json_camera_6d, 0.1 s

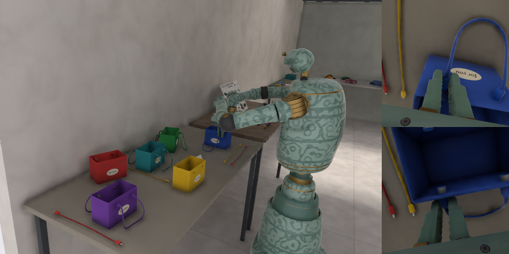R 242 18 1873, -13 98 17, -89 -19 42, 11. L 183 49 1768, 2 90 45, -88 -20 44, 11. Base. Camera 688, 6 -95 -31
{"right": {"position": [0.242, 0.018, 1.873], "rotation": [-0.439, 0.092, -0.894, -0.888, -0.192, 0.417], "gripper": 0.011}, "left": {"position": [0.183, 0.049, 1.768], "rotation": [-0.481, 0.401, -0.780, -0.876, -0.195, 0.440], "gripper": 0.011}, "base": [0.000, 0.000, 0.000]}

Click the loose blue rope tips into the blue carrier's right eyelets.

{"right": {"position": [0.243, 0.019, 1.874], "rotation": [-0.432, 0.097, -0.897, -0.892, -0.190, 0.409], "gripper": 0.000}, "left": {"position": [0.184, 0.050, 1.768], "rotation": [-0.481, 0.391, -0.785, -0.877, -0.198, 0.439], "gripper": 0.000}, "base": [0.000, 0.000, 0.000]}
